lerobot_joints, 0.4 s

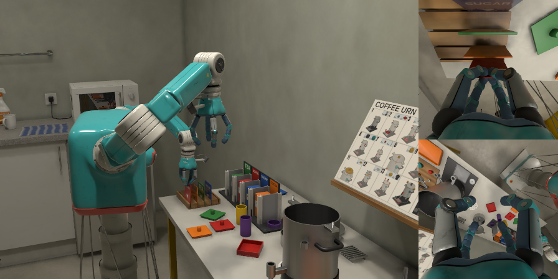R joints 110 98 -69 111 125 -114 -45, 313 -392 478, 0 0 -100, 0 100 0, 60, tips 0 -37 123, 36 0 123, 0 36 123, -36 0 123. L joints 60 75 -76 132 -103 75 38, 319 293 108, -3 0 -100, 84 -55 -2, 2, tips 0 8 122, 8 0 122, 0 -7 123, -7 0 123. Torso joints 452. Base. Camera 104 -1593 784, 16 96 -24, 98 -17 -2
{"right_j1.pos": 110.4, "right_j2.pos": 98.5, "right_j3.pos": -68.8, "right_j4.pos": 111.0, "right_j5.pos": 124.8, "right_j6.pos": -114.2, "right_j7.pos": -45.3, "right_grip.pos": 47, "right_thumb_x.pos": 0.0, "right_thumb_y.pos": -37.0, "right_thumb_z.pos": 123.3, "right_index_x.pos": 36.2, "right_index_y.pos": 0.0, "right_index_z.pos": 123.0, "right_middle_x.pos": 0.0, "right_middle_y.pos": 36.2, "right_middle_z.pos": 123.0, "right_ring_x.pos": -36.2, "right_ring_y.pos": 0.0, "right_ring_z.pos": 123.0, "left_j1.pos": 59.8, "left_j2.pos": 75.4, "left_j3.pos": -75.7, "left_j4.pos": 131.9, "left_j5.pos": -103.4, "left_j6.pos": 75.4, "left_j7.pos": 37.6, "left_grip.pos": 2, "left_thumb_x.pos": 0.0, "left_thumb_y.pos": 8.3, "left_thumb_z.pos": 122.5, "left_index_x.pos": 8.4, "left_index_y.pos": 0.0, "left_index_z.pos": 122.3, "left_middle_x.pos": 0.0, "left_middle_y.pos": -7.1, "left_middle_z.pos": 123.0, "left_ring_x.pos": -7.2, "left_ring_y.pos": 0.0, "left_ring_z.pos": 122.7, "t1.pos": 451.8, "forward.pos": 0.0, "left.pos": 0.0, "turn_left.pos": 0.0}

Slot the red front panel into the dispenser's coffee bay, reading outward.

{"right_j1.pos": 110.4, "right_j2.pos": 98.5, "right_j3.pos": -68.8, "right_j4.pos": 111.0, "right_j5.pos": 124.8, "right_j6.pos": -114.2, "right_j7.pos": -45.3, "right_grip.pos": 47, "right_thumb_x.pos": 0.0, "right_thumb_y.pos": -36.7, "right_thumb_z.pos": 123.6, "right_index_x.pos": 36.5, "right_index_y.pos": 0.0, "right_index_z.pos": 123.1, "right_middle_x.pos": 0.0, "right_middle_y.pos": 36.5, "right_middle_z.pos": 123.1, "right_ring_x.pos": -36.5, "right_ring_y.pos": 0.0, "right_ring_z.pos": 123.1, "left_j1.pos": 67.3, "left_j2.pos": 77.6, "left_j3.pos": -70.2, "left_j4.pos": 132.7, "left_j5.pos": -92.3, "left_j6.pos": 82.0, "left_j7.pos": 36.0, "left_grip.pos": 0, "left_thumb_x.pos": 0.0, "left_thumb_y.pos": -16.5, "left_thumb_z.pos": 103.0, "left_index_x.pos": -24.6, "left_index_y.pos": 0.0, "left_index_z.pos": 91.3, "left_middle_x.pos": 0.0, "left_middle_y.pos": 28.9, "left_middle_z.pos": 88.6, "left_ring_x.pos": 27.8, "left_ring_y.pos": 0.0, "left_ring_z.pos": 89.2, "t1.pos": 451.8, "forward.pos": 0.2, "left.pos": 0.0, "turn_left.pos": 0.0}
